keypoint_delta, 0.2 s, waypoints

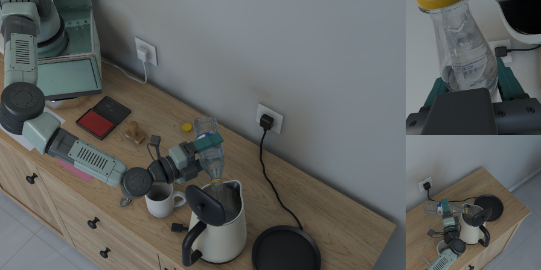R 31 1084 745, 88 2 48, 1 100 -7, 64. Camera 1309, 0 81 59, 100 0 0

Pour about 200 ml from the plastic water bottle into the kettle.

R500498500500504498500492502
